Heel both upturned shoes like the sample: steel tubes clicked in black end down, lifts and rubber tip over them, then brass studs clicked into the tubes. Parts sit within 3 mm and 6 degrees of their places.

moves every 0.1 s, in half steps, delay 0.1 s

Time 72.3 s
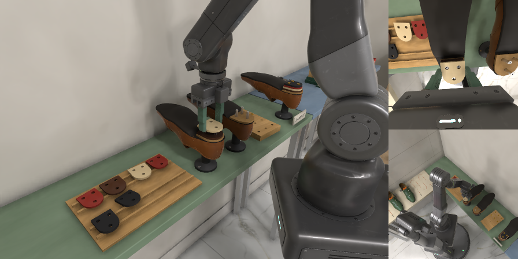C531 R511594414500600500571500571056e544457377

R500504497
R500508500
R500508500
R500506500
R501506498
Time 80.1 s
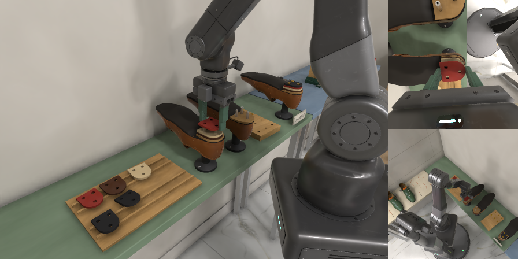C531 R512592413500600500571500430060e546456376

R500508497498500499500
R498504496498500499500
R498500499
R500500503
R503502502
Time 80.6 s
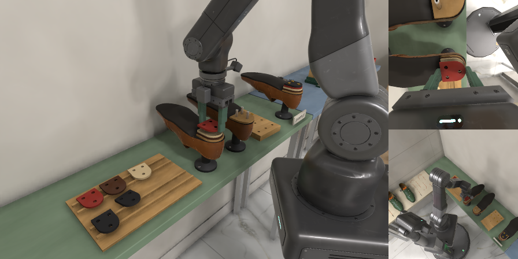C531 R512593413501600499571499429060e544456377

R507502498
R504502495
R498502493
R495502496
R498504499
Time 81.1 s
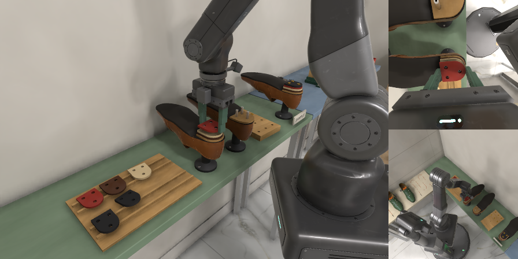C531 R512594413501600499571498429060e544457377

R500506500
R500506500
R501506498
R501506498
hold
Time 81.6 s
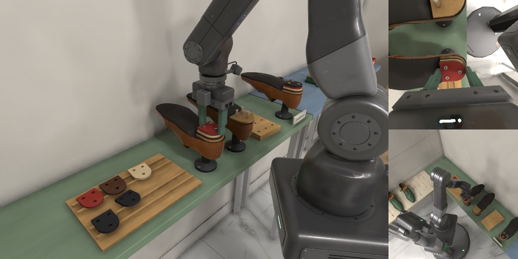C531 R512596413501600499571498429060e542457378

hold
R501500498500500500510
R501500498500500500505
hold
hold
hold
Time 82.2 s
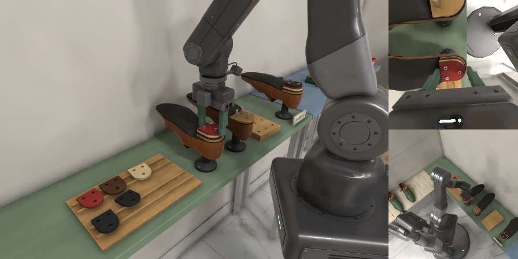C531 R512596413501600499571499429065e542457378

hold
R500498500
R500486500
R498474496500498500500
R485472483500488500500
R469480471500478500500
R455492460500470500500
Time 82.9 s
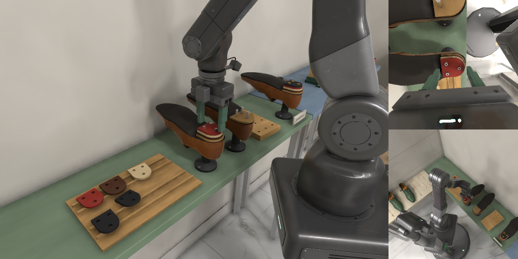C531 R511592412501600499573498432065e545456375

R446504452500464500500
R442514448499462502500
R440518447499464502500
R440518447502464501500
R440520447502462501500
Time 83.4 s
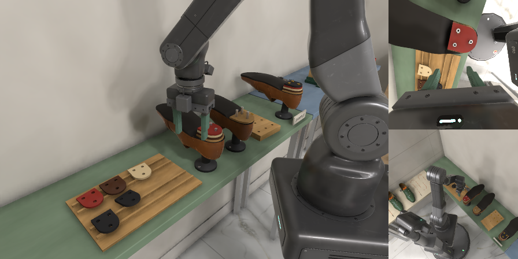C531 R496594399501600499591499459065e537458370

R440522447499462502500
R440522447499462502500
R442524448499462502500
R442524448499464502500
R442526448499464502500
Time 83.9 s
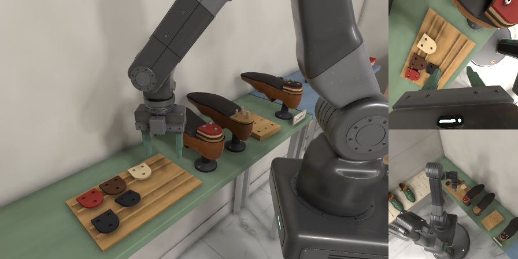C531 R480600384501600500600499494065e524463364

R442526448500462500500
R443528449500462500500
R443530449499462502500
R445530450499464502500
R446530452499464502500
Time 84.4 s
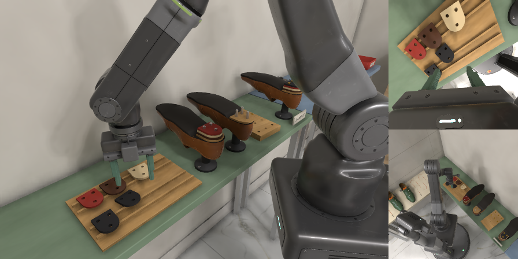C531 R463608370501600500596499529065e511471356

R450532457499462502500
R458532463499462502500
R466530469499462502500
R474528475500466503500
R485526486500476503500
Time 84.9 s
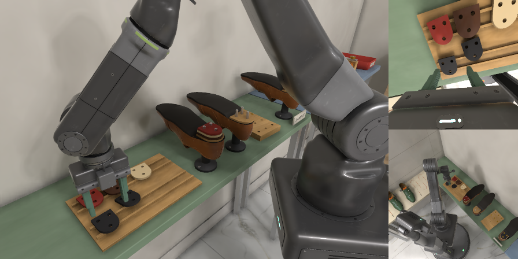C531 R450617359501600500579500561065e501481349

R496524495500486500500
R502514501
R502504501500498500500
hold
hold
